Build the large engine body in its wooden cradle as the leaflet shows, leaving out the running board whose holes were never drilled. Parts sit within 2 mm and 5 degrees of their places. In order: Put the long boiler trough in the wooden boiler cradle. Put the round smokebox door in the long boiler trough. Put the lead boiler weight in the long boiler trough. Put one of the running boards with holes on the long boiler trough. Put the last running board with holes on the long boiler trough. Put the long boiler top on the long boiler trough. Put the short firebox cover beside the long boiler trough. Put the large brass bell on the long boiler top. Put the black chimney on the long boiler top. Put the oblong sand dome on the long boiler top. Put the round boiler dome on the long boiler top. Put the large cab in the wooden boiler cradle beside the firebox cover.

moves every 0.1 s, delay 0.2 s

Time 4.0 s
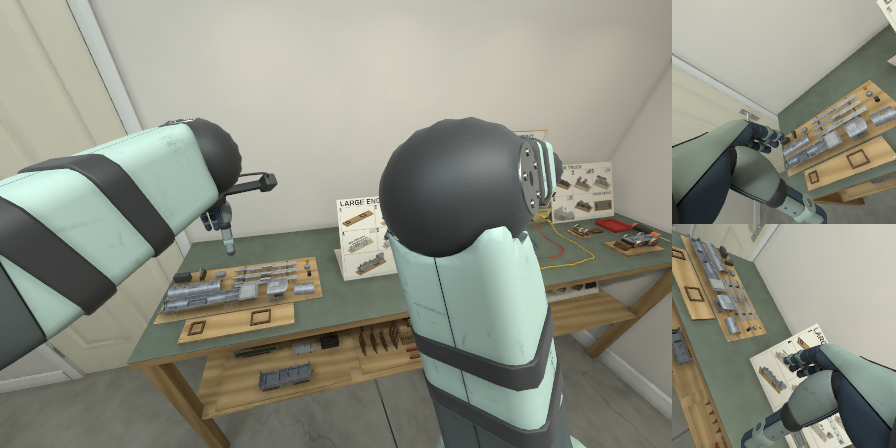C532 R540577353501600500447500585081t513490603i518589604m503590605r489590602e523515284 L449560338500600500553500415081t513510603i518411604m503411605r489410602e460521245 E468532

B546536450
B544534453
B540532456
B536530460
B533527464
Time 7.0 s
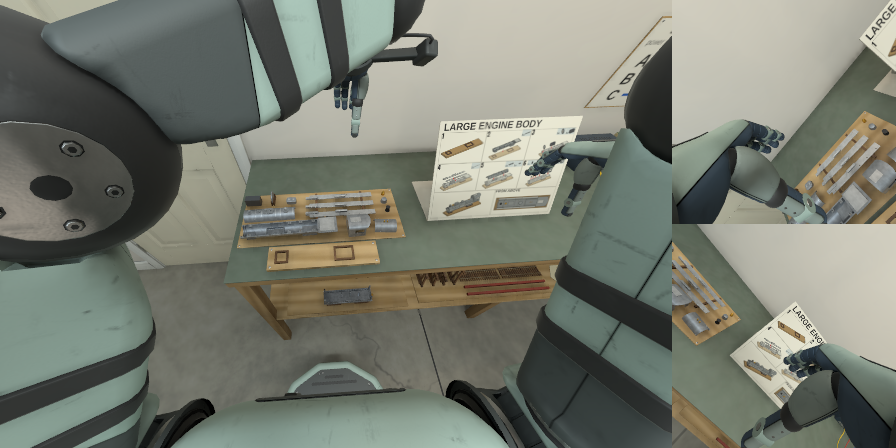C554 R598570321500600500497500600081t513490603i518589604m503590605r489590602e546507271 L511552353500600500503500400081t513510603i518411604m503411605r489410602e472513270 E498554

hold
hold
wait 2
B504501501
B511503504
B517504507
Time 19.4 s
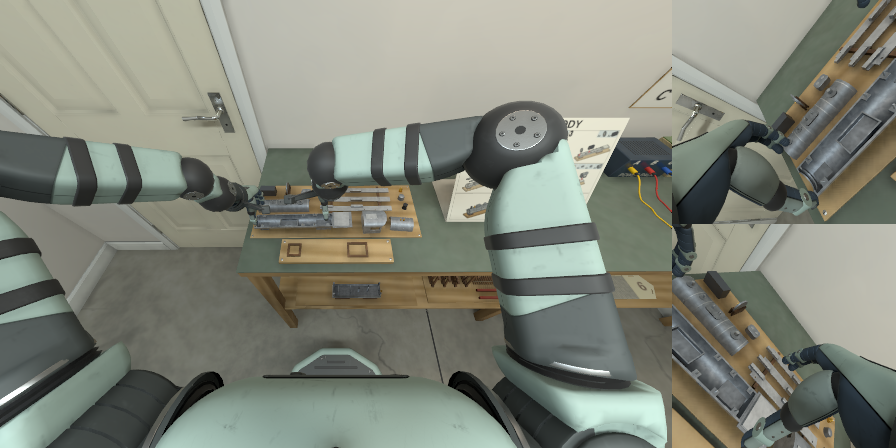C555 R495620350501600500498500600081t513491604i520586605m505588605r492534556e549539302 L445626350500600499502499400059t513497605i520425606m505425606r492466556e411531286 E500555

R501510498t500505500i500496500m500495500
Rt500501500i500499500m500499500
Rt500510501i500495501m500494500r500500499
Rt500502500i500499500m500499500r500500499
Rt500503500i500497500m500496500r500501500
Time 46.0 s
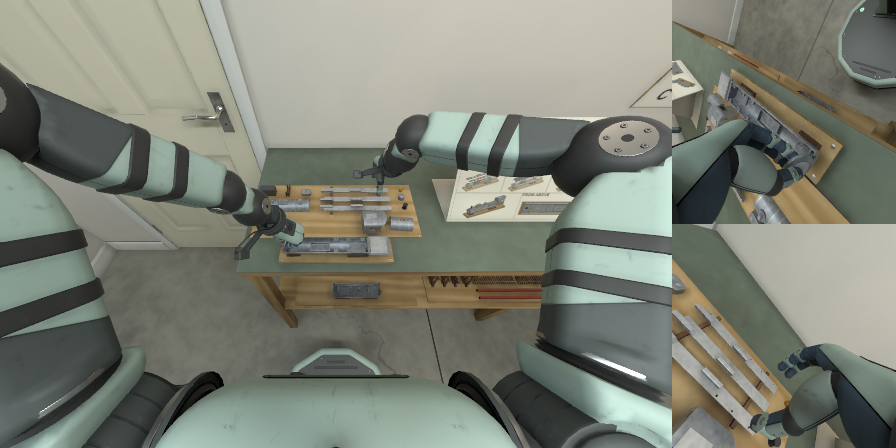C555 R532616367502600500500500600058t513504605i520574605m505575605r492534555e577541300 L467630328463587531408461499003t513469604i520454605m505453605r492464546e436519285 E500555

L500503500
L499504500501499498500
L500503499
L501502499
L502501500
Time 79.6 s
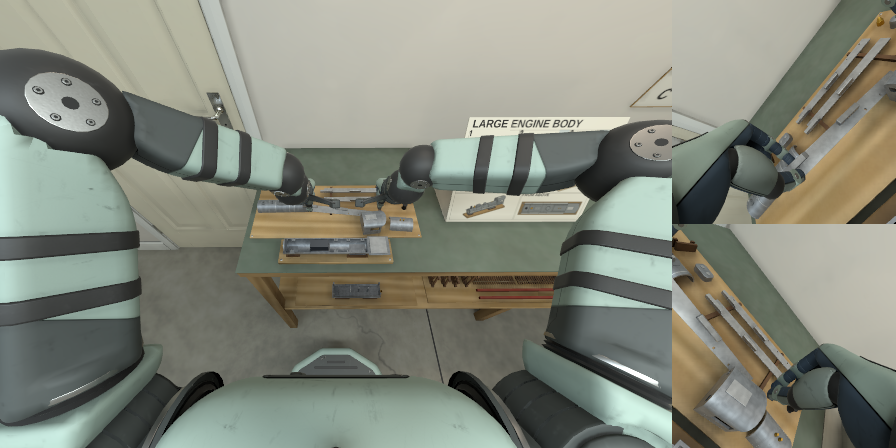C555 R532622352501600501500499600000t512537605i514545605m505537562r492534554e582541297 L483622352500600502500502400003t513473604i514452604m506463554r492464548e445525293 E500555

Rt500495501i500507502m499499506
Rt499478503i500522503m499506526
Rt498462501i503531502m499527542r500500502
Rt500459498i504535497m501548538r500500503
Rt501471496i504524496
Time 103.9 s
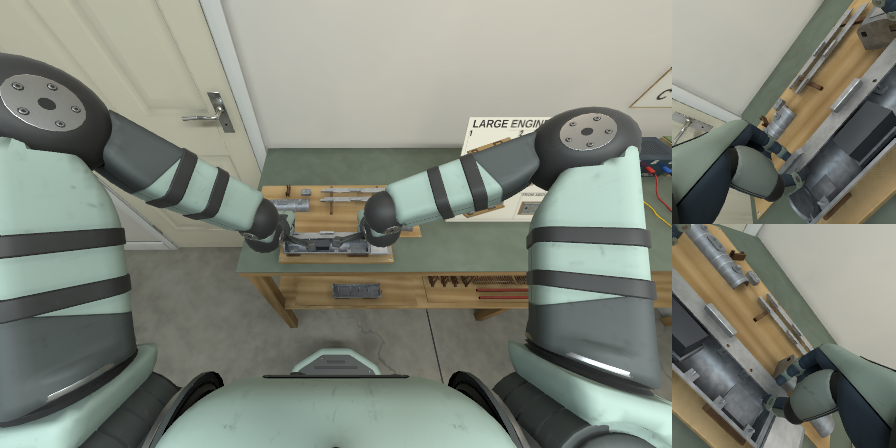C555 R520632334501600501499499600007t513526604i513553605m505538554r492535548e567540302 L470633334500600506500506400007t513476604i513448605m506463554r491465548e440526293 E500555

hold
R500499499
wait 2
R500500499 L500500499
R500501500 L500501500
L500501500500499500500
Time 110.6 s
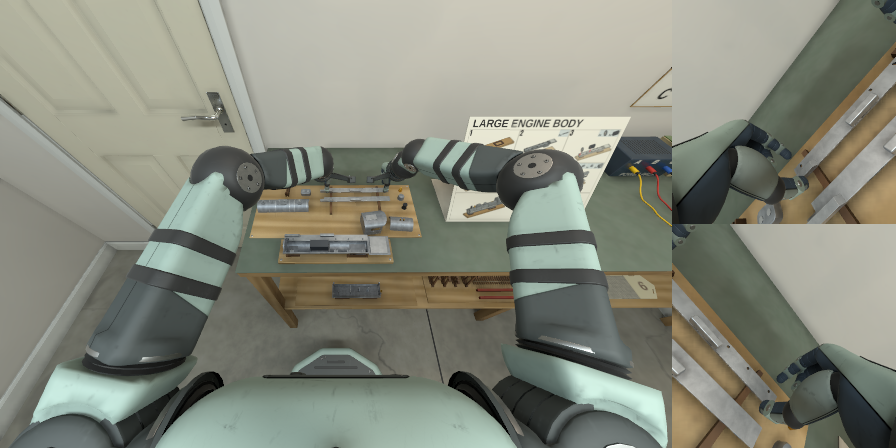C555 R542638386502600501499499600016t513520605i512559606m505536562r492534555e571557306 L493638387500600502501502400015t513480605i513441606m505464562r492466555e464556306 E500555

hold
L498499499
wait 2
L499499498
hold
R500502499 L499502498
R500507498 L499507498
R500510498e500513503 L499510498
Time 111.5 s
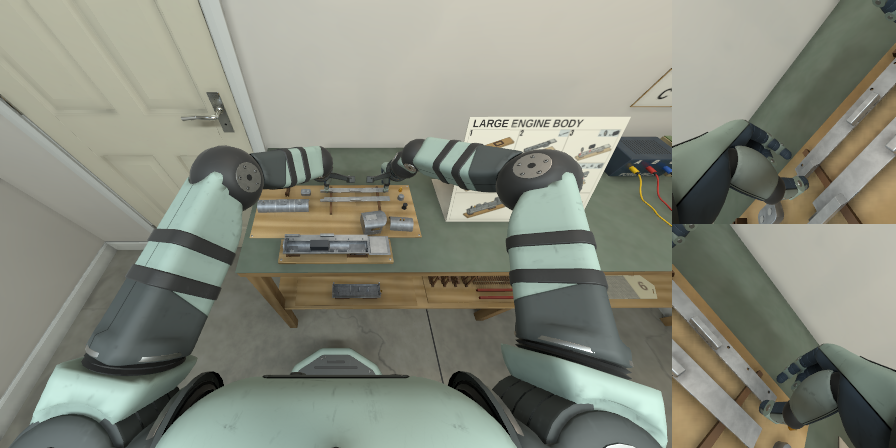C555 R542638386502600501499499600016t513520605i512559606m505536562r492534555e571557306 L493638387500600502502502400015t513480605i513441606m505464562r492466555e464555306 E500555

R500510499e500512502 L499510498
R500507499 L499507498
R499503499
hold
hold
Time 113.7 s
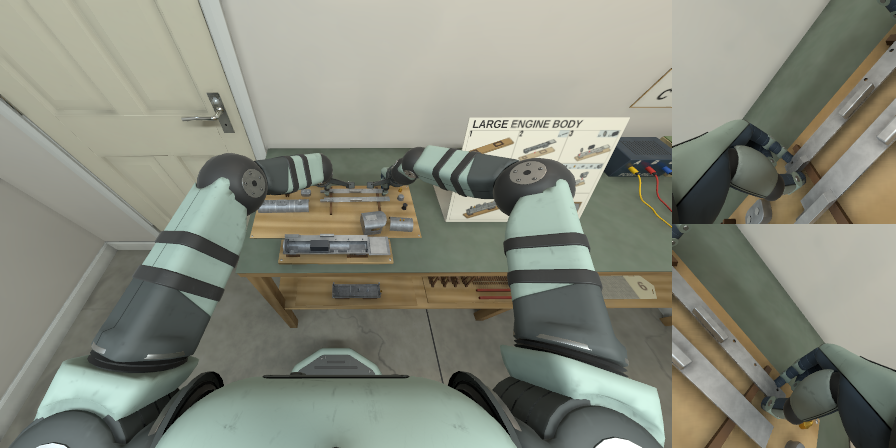C555 R543643386500600502499498600007t513524605i513551606m505536561r492534554e572561306 L493643386500600502501502400007t513475604i513447605m505464560r492466554e464559306 E500555

Rm500500497r500500498 Lr500500498
hold
Rt501509498m500500497r500500498 Lm500500497r500500498
R499496498 L499496499
R499491498 L499491499
R500483499m500501499r500501498 L499483498m500499499r500499499
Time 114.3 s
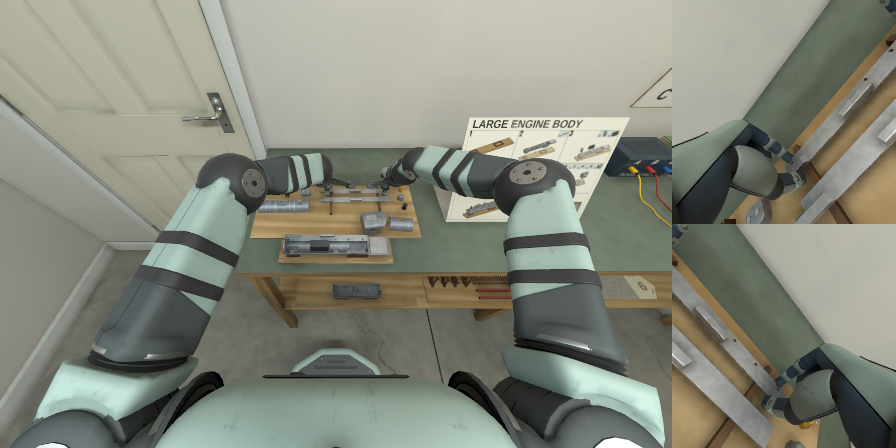C555 R543643386500600502499498600007t513525605i513552606m505536556r492534551e572561306 L493643386500600502501502400007t513475605i513447606m505463556r492466550e464559306 E500555

R500474499 L499475498
R499470498 L499470499
R499468498 L499469499
R498470494r500501499 L498470494r499499499e494484496
R495472487 L495472487
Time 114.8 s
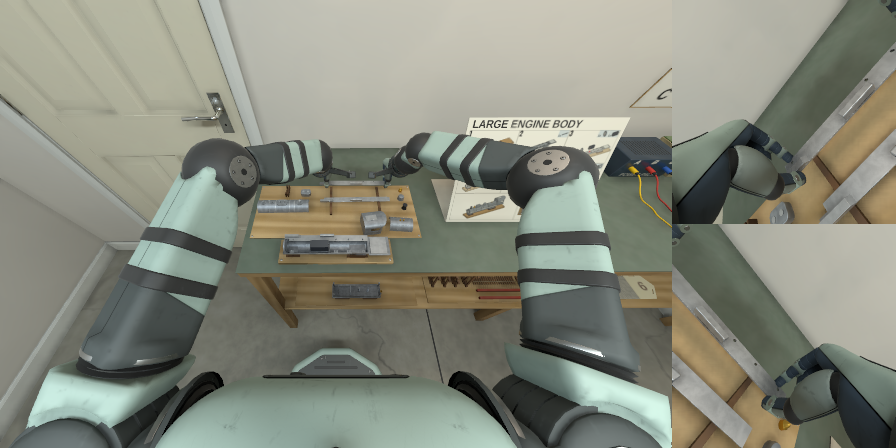C555 R542632386500600502499498600007t513525605i513552606m505537554r492535549e573555305 L493632387500600502501502400007t513475605i513447606m505463554r492465549e463552305 E500555

R490479475 L490479475
R486488461 L486489461
R483496453499500500500 L483497452
R482499451e509492493 L482499450
R482500452 L482500451500500500500
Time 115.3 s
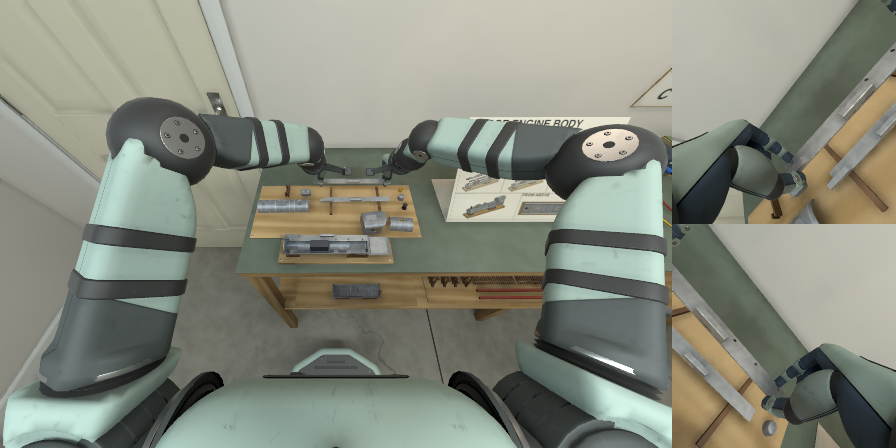C555 R538621373500600502499498600007t513525605i513552606m505537554r492536548e577544300 L489622374500600503501503400007t513475605i513447606m505462554r491464548e456537300 E500555

R483500452 L483500452
R483499452 L483500451
R483500451 L483500451
R482500451499500501500 L482500451
R482499451 L482500451
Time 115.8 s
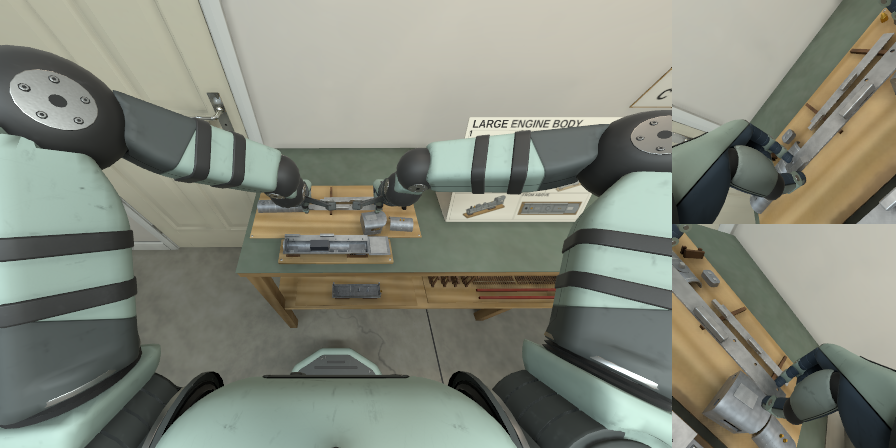C555 R529621348500600502499498600007t513525605i513552606m505537554r492536548e580538296 L480622349500600503501503400007t513475605i513447606m505462554r491464548e444525292 E500555

R484502454 L483502453e491491489
R486507459 L486507458e496496495
R490514470 L490513470e502503503
R494519484 L495519484e507511512
R498520495499500500500 L498520495
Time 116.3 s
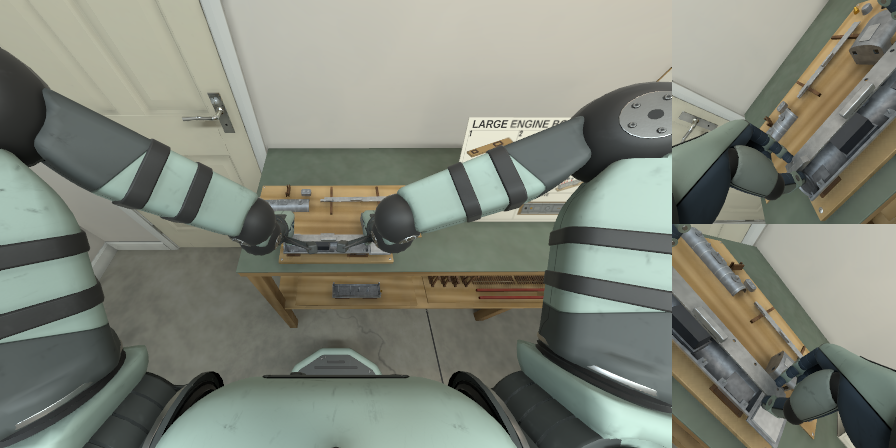C555 R521624325500600502499498600007t513525605i513552606m505537554r492536548e570532297 L472624325500600503501503400007t513475605i513447606m505462554r491464548e439519287 E500555

R500516499 L500516499
R501510499 L501510499
hold
hold
R500499498
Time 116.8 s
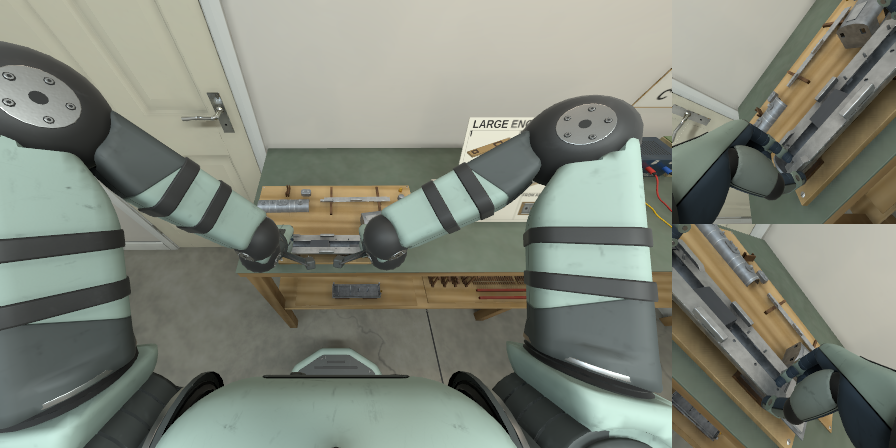C555 R520632323500600501499499600007t513525605i513552606m505537554r492536548e563537300 L471633323500600502501502400007t513475605i513447606m505462554r491464548e443524291 E500555

hold
hold
hold
R500499500 L501500500
hold
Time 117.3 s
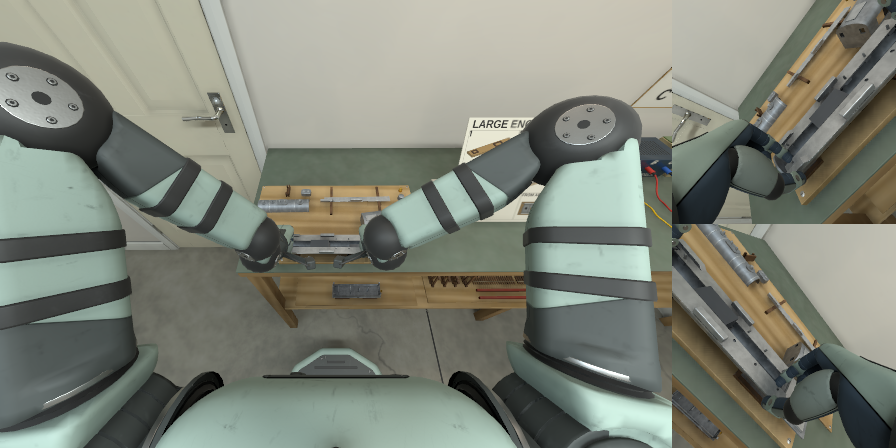C555 R520632323500600501499499600007t513525605i513552606m505537554r492536548e563537301 L471633323500600503501503400007t513475605i513447606m505462554r491464548e443524292 E500555

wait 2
R500500499 L501500498
R501501499 L501501498
R501501499
L500500499500499500500
L500499499
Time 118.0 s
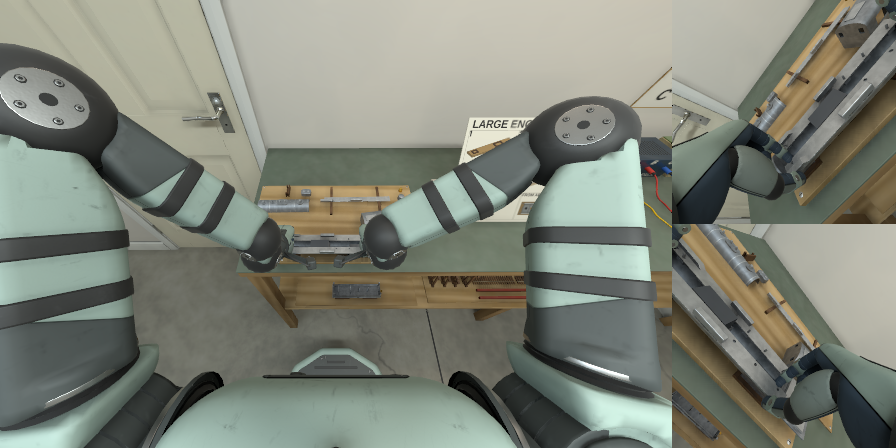C555 R520632323500600501499499600007t513525605i513552606m505537554r492536548e563537301 L471633323500600503501503400007t513475605i513447606m505462554r491464548e443524292 E500555

hold
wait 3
R499499498
Re503505502
hold
hold
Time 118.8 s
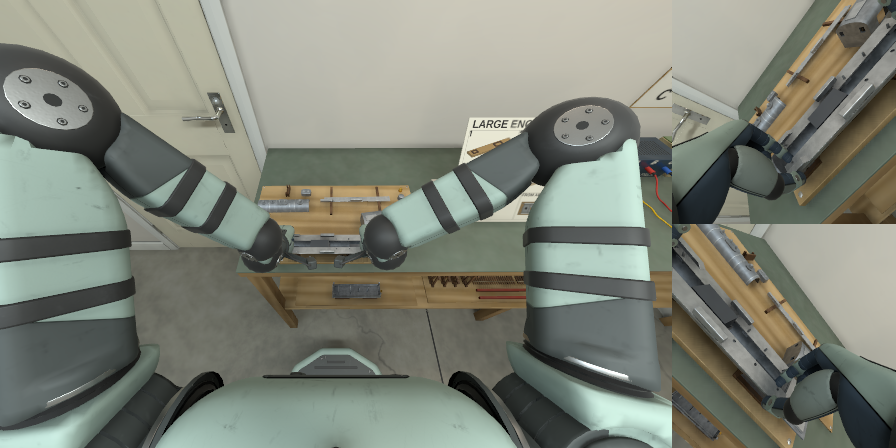C555 R520633323500600501499499600007t513525605i513552606m505537554r492536548e563537301 L471633323500600502502502400007t513475605i513447606m505462554r491464548e444524292 E500555

hold
R500501499500499500500 L500501499
R500502499 L500502499
R500503499 L500503499
R500502499 L500502499
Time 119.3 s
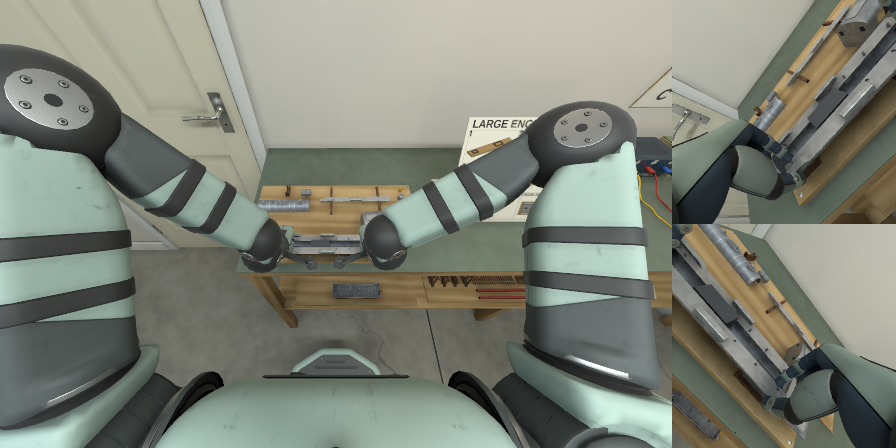C555 R520633323500600501498499600007t513525605i513552606m505537554r492536548e564539301 L471634323500600502502502400007t513475605i513447606m505462554r491464548e444525292 E500555

R500501499 L500501499
hold
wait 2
R500502499 L500502499
R500504499t500508498i501494498 L500505499t501494498i501506498
R500503499t500503500i500498500 Lt500498500i500502500
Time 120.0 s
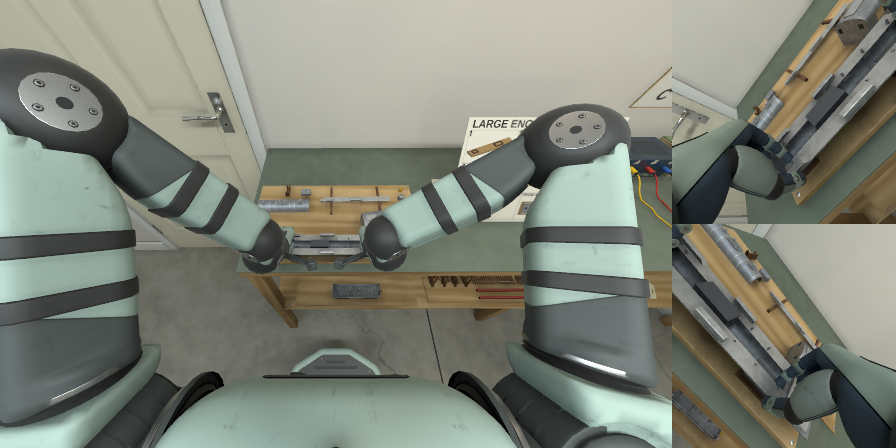C555 R520634323500600501498499600008t513525605i513552606m505537554r492536548e564540302 L471635323500600502502502400007t513475605i513448606m505462554r491464548e444525293 E500555

Rt500499500i500501500 Lt500501500i500499500
R500500498
Rt500499500i500501500 Lt500501500i500499500
Rt500499500i500501500 Li500499500
Rt500497500i500503500 Lt500503500i500497500
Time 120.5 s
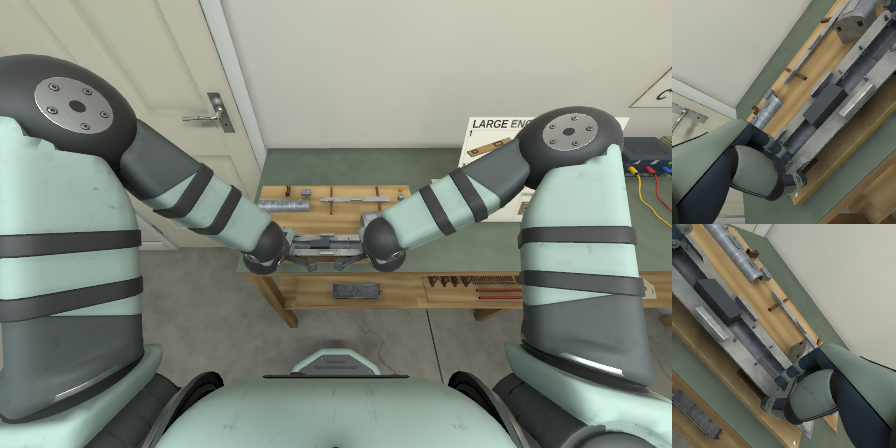C555 R520635323500600501498499600010t513523605i513553606m505537554r492536548e564540302 L471636323500600503502503400010t513477605i513446606m505462554r491464548e445527294 E500555

Rt500495499i500506499m500500502r500499502 Lt500505500i500494500m500500502r500501502
Rt500497500i500505500m500499504r500499504 Lt500503500i500496500r500501504
Rt500499500i500503500m500500504r500499505 Lm500502504r501502505
Rm500500505r500499505 Lm500501506r500501505
Rm500500504 Lm500500505
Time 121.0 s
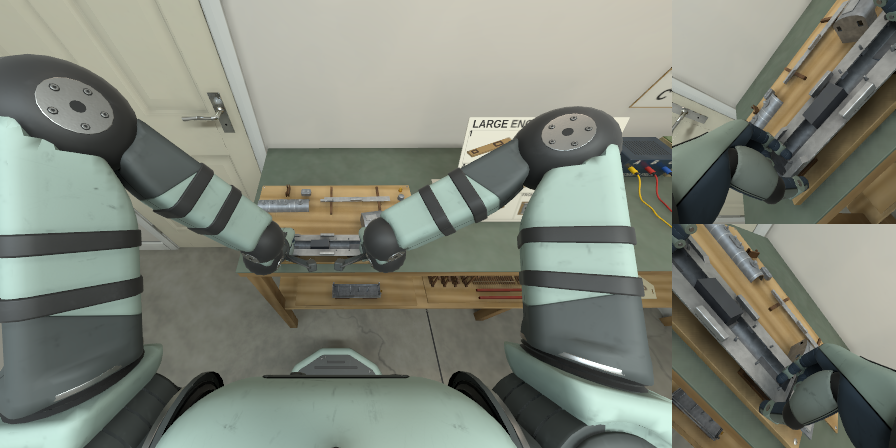C555 R520635323500600501498499600016t513519605i513559605m505537557r492534550e564541302 L471636323500600502502502400016t512481605i513441606m505463556r491465551e445527294 E500555

Rm500499503r500500503 Lm500499504r500500502
Rm500500502 Lm500500502
hold
Lr500500501
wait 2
R499484500 L501485499
R497470502t500499500 L500471500
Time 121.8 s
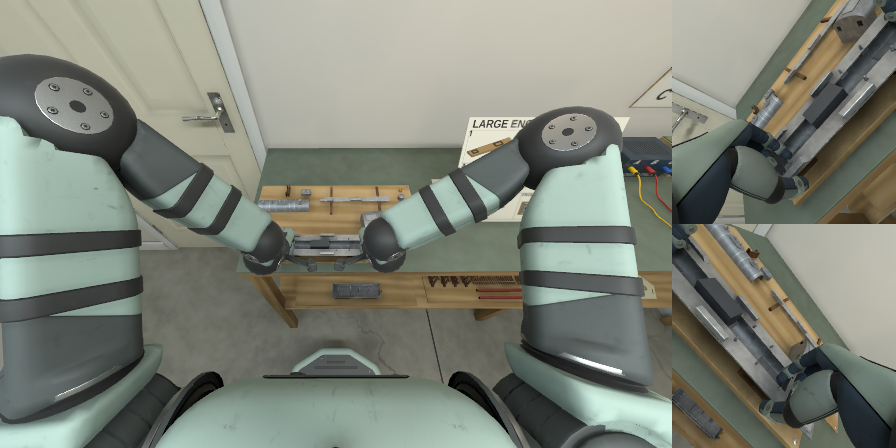C555 R520635323500600501498499600016t513520605i513559606m505537562r492534556e564541302 L471636323500600502502502400015t512481605i513441606m505464562r492466555e445527294 E500555

R488471512501500503500 L495467504500500499500i500499499
R478481524500500507500 L488472512500500498500
R470491535500500509500 L478483525500500495500
R467498540500500509500 L470495535499499493500
R465500540499500510500 L465500538499499493500
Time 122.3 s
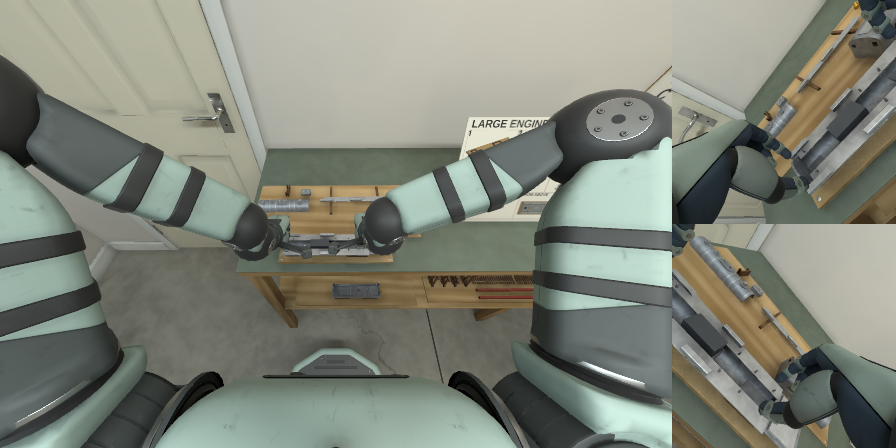C555 R515625329495600501498499600017t513519605i513559606m505537562r492534556e567535300 L469624326501600503502503400016t512481605i513441605m505464562r491466556e435519286 E500555

R465499539500500510500 L465500537500500493500
R467498538500500510500 L467498536500500492500
R468499537500499510500e486523511 L468498536500500493500
R468502538500500511500 L467499537500500493500
R470507536500500511500 L468501537500500493500
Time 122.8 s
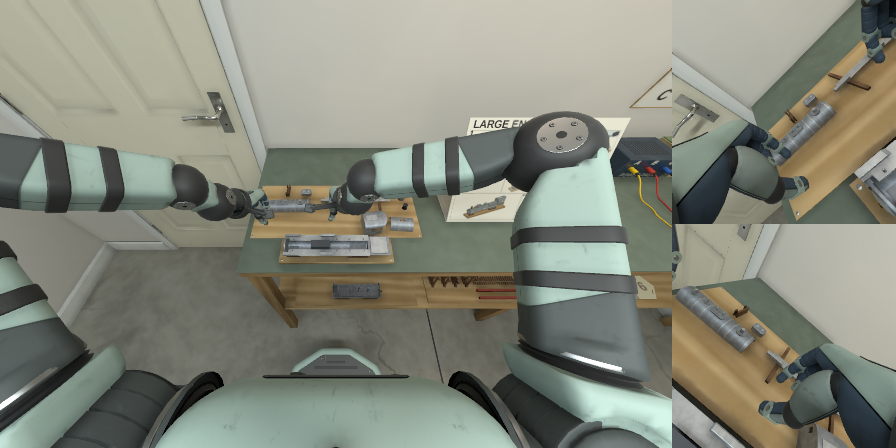C555 R497624350478597499498500600017t513519605i513559606m505537562r492534556e562543304 L452622345515599501503501400016t512481605i513440605m505464562r491466556e410528281 E500555

R480515524 L472507532500500494500
R492523511501500503500 L478514525500500495500
R499523502 L488520513500500497500
R501517499 L497524503e498520511
R501508498 L501521499
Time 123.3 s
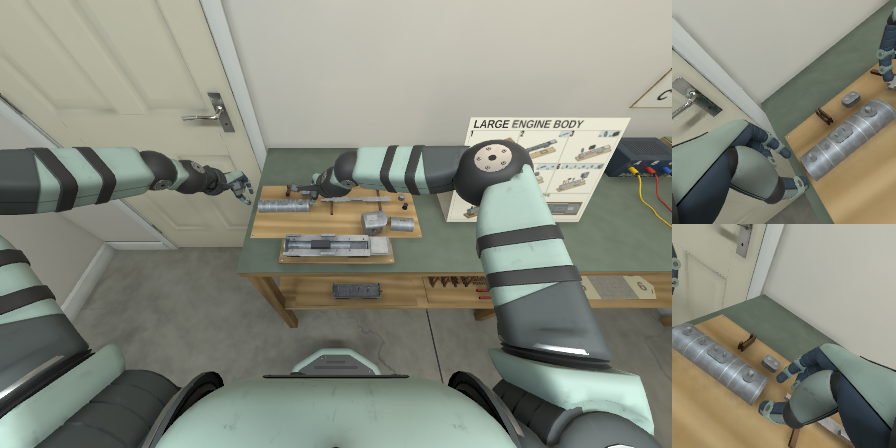C555 R483630365465594499497501600017t513519605i513559606m505537562r492534556e555555308 L436626363526596500502500400016t512481605i513440605m505464562r491466556e402539283 E500555

L501516499
L501508499
hold
hold
hold
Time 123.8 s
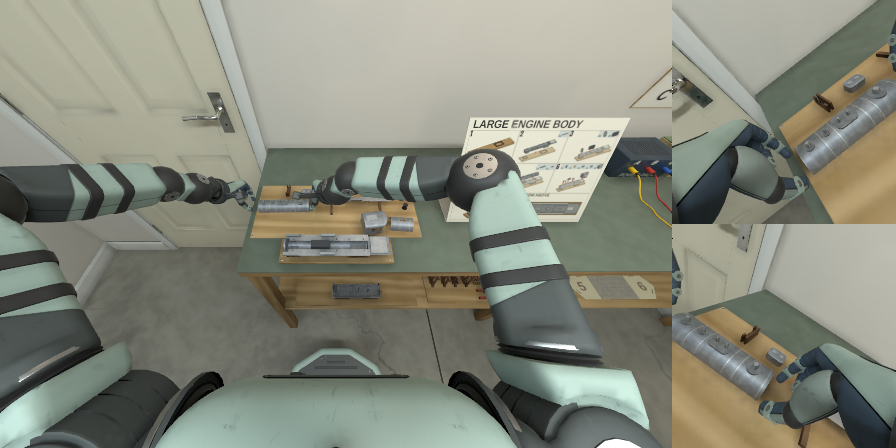C555 R483635365464593499497500600017t513519605i513559606m505537562r492534556e554559309 L435636364527596500502500400016t512481605i513440605m505464562r491466556e401546287 E500555

hold
R502499499
R503499499 L502498498
hold
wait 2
R500505500499500500500 L500505500
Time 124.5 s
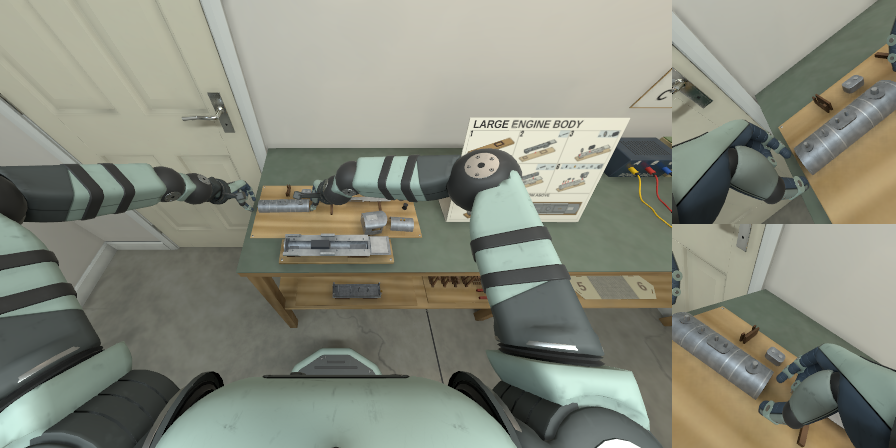C555 R484635365464593499497500600017t513519605i513559606m505537562r492534556e554558309 L435635364527596500502500400016t512481605i513440605m505464562r491466556e401546286 E500555

R500511500 L499511500499500500500
R499514499499500500500 L500513500
R498512499 L503512499
R496507498 L506507499
R495502498 L507502499
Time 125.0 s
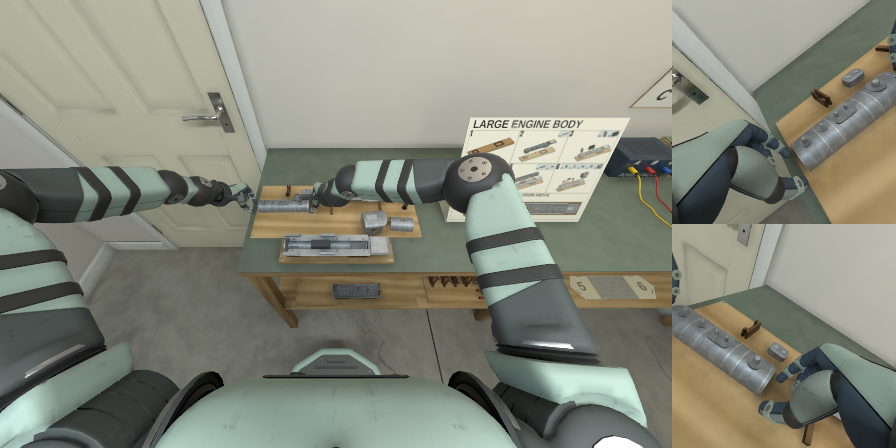C555 R483639365464593498498501600017t513519605i513559606m505537562r492534556e553561309 L435639365527596499502499400016t512481605i513440605m505464562r491466556e402548288 E500555

R494499499 L508499499
R494499499 L509499499
R495499498 L508498499i500500501
Ri501500500
hold
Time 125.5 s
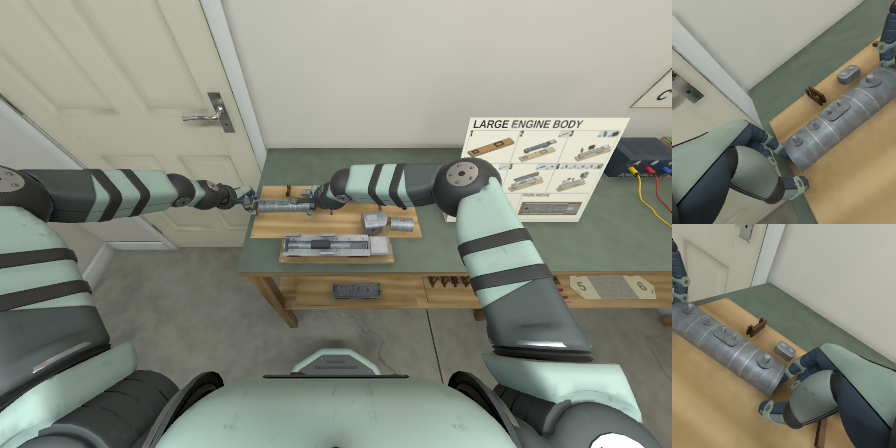C555 R481642366465594498498501600017t513519605i512560606m505537562r492534556e550563309 L437642365527596500503499400016t512481605i512440605m506464562r491466556e404549290 E500555

Li501502500
R495497497
R495493497i502498499 L506493499i502503500
R495486497 L506487499
R496477497 L506477499
R496470497i502497500 L506470498i502503499
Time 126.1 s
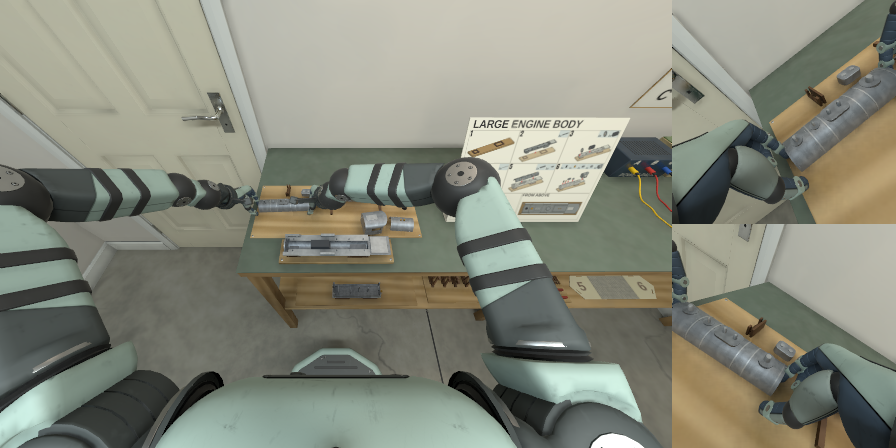C555 R481641366465594498499501600018t513519605i512561605m505537562r492534556e550562309 L437641365527596500504499400016t512481605i512439606m506464562r491466556e404548289 E500555

R496467497e501485497 L506466499
R496467496e502486497 L507466498
R500469490 L511468492i502502500
R505472481 L516472485
R513482468500499501500i503497501 L524481472
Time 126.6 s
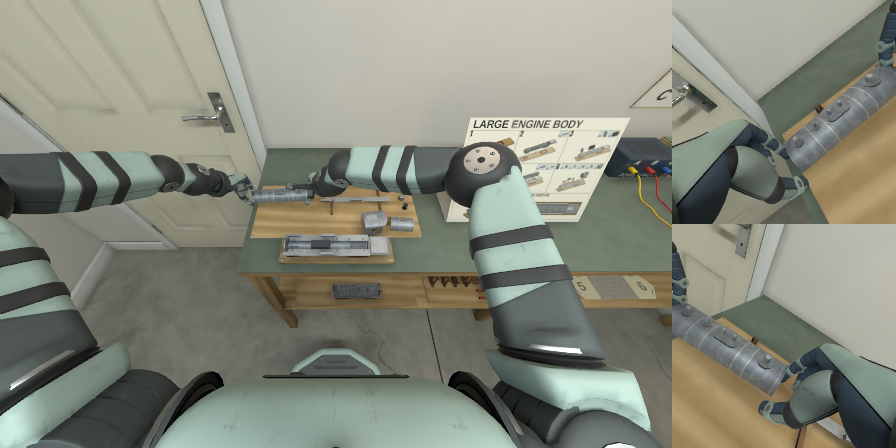C555 R481627366465594498499501600017t513519605i512560605m505537562r492534556e552554308 L437628364527596500504499400016t512481605i512441605m506464562r491466556e403540285 E500555

R520491458i503496501 L530490461500502499500e496490487
R523496453499499501500 L533496456i503501500e497492489
R523498453i503496500 L534497456500503500500e501491492
R523498454499499501500 L534497456
R522498454 L534498456i503502500
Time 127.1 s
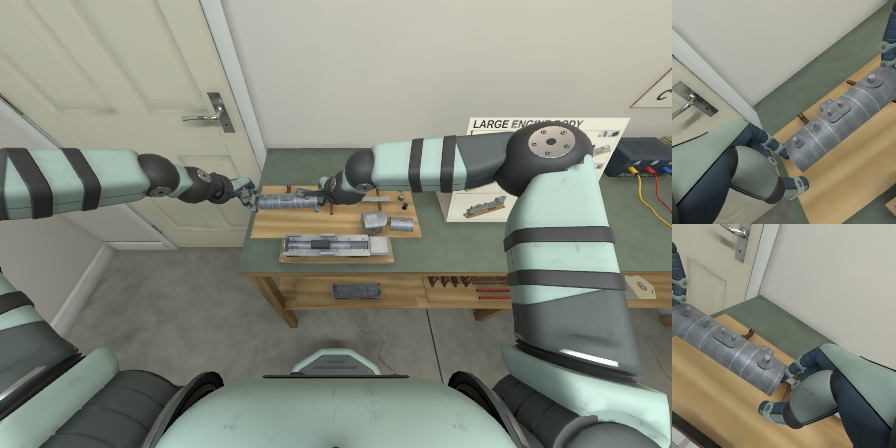C555 R491620350465594499500502600017t513519605i512560606m505537562r492534556e565545304 L447621350527596499504498400016t512481605i512441605m506464562r491466556e401533278 E500555

R522499453499499501500 L534498456500502499500
R521501455i502498499 L532500457499503499500
R515508467e511504498 L525508468
R506516480 L517515481i503503500
R500517491499499501500 L511516492
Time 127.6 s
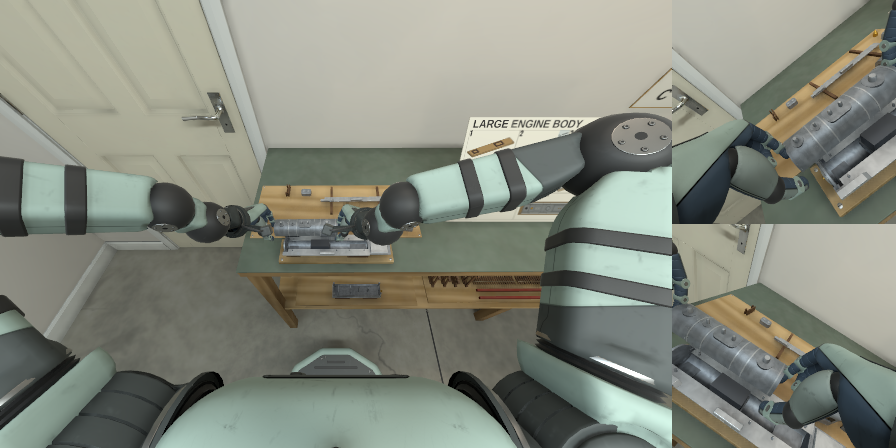C555 R505621327465593498501502600017t513519605i512559606m505537562r492534556e577540299 L461621328526597498502497400016t512481605i512440605m506464562r491466556e406527276 E500555

R496513497i503499500 L507512498i503503500
R495506498 L505505498
L505500497
L506498497
Li503502500
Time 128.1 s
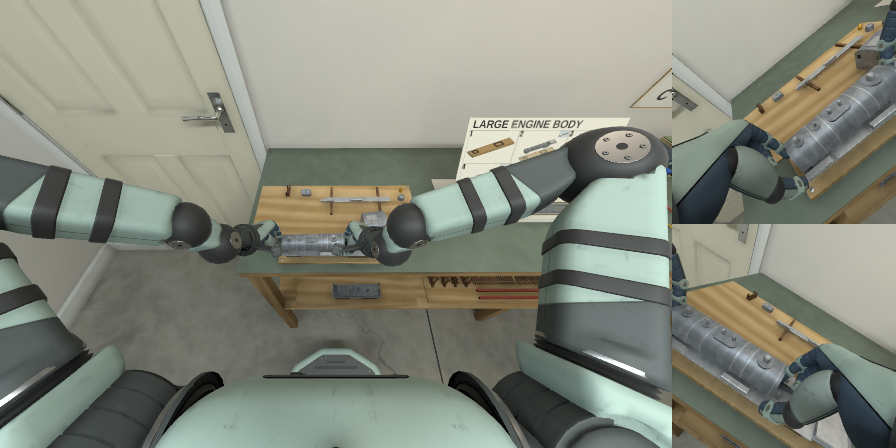C555 R508628323464593497502503600017t513519605i512560605m505537562r492534556e579545300 L464629323526597497501497400016t512481605i512441605m506464562r491466556e409529281 E500555

Ri503498501
R495499498
R494502497501499502500 L505499501501502500500i503501500
R494504496501500504500i503496500 L505499502501503501500
R494503497500500503500 L506498501500503501500
